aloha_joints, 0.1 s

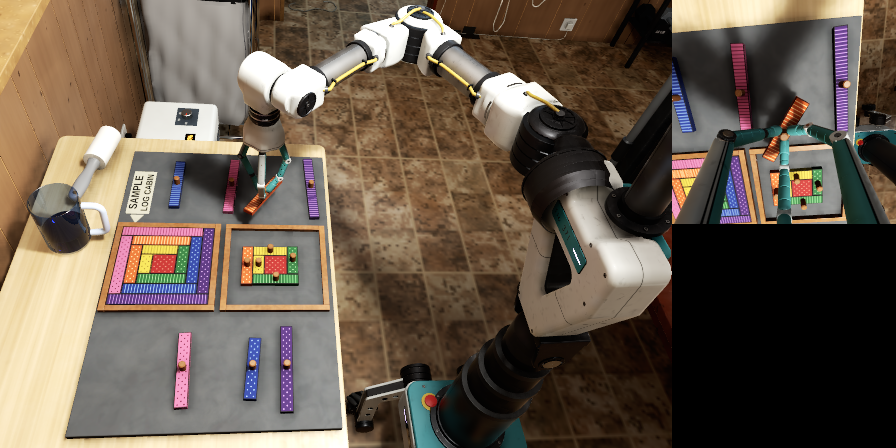R joints 90 68 -84 116 88 -92 -98, 536 -357 78, 0 0 -100, -82 57 0, 9, tips 0 -10 200, 9 6 199, -10 6 200. Torso joints 287. Base. Camera 530 456 953, -13 -63 -77, -99 7 11
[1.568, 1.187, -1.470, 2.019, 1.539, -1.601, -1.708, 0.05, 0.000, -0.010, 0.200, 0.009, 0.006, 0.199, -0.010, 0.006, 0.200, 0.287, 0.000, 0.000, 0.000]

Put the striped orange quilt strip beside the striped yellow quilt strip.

[1.558, 1.135, -1.459, 2.076, 1.541, -1.611, -1.172, 0.00, 0.000, -0.005, 0.198, 0.005, 0.003, 0.198, -0.005, 0.002, 0.198, 0.287, 0.000, 0.000, 0.000]
